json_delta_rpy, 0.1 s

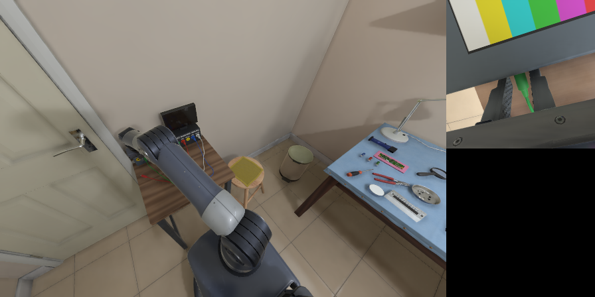R 727 195 61, 26 -1 -97, -1 -100 1, 23. Base. Camera 9 111 743, 57 -37 -73, -54 -84 0

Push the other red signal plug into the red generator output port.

{"arm": {"position": {"x": -1.9, "y": 0.2, "z": 7.0}}}
